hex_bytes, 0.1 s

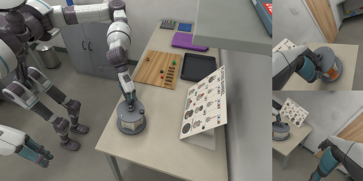R -361 504 194, 0 100 0, 96 0 -27, 119, tips 21 -14 152, 30 130 154, 6 130 155. L -59 690 577, 0 100 1, -58 -1 81, 17, tips 22 -40 153, 34 -77 154, 8 -77 154. Base. Camera 844, -1 73 68, 100 2 0

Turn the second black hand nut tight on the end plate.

8008008008008008000008008008008008008008008008007F97FF8017F97F6985FBB800800800800800800800800800800800800
